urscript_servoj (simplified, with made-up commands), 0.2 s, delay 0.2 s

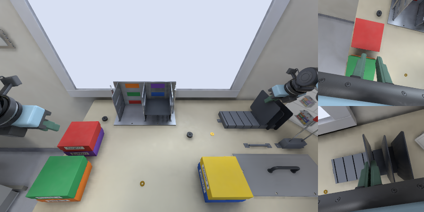R joints 111 57 -109 56 102 -53 -3, 635 -557 165, 43 0 -90, 0 -100 1, 3. L joints 105 81 -76 136 80 -85 54, 394 344 268, 38 0 -93, -2 -100 0, 24. Torso joints 470. Base. Head 0 44. Camera 153 0 593, 72 0 -70, 0 -100 0
right: servoj([1.9457, 0.9896, -1.9017, 0.9732, 1.7761, -0.9180, -0.0502])
right: rq_move(249)
left: servoj([1.8306, 1.4210, -1.3202, 2.3776, 1.3911, -1.4862, 0.9400])
left: rq_move(200)
set_torso([0.470])
set_base([0.000, 0.000, 0.0000])
set_head([-0.0013, 0.7682])

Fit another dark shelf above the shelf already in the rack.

right: servoj([2.0652, 1.2045, -1.9874, 1.5327, 1.2992, -0.7805, 0.2788])
right: rq_move(255)
set_base([0.000, 0.000, -0.0001])
set_head([-0.0035, 0.7679])
